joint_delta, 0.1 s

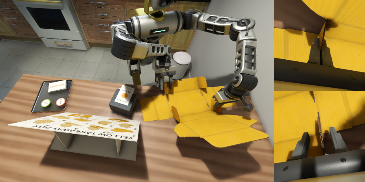R joints 112 9 -115 130 -122 86 131, 381 -27 57, 68 -6 -73, -9 -100 0, 44. L joints 108 25 -120 66 -67 75 28, 570 187 57, 4 -2 -100, -10 -99 1, 2. Torso joints 354. Base. Camera 725 -311 660, -51 15 -85, 27 96 1

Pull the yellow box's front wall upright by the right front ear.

R487489482502469506519500 L501502499505496494503498 B500500500
